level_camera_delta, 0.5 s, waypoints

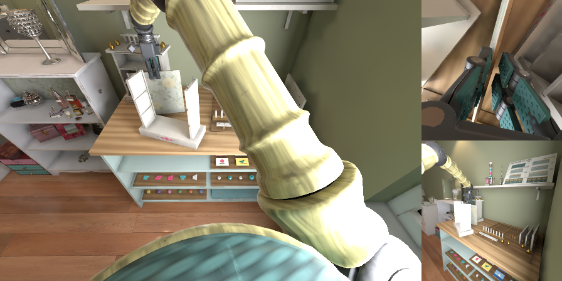R -271 376 797, -1 100 -1, -14 0 99, 13. Base. Camera 615, 0 73 69, 100 0 0

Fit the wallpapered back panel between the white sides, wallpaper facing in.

R500500499500500499487 B500500500
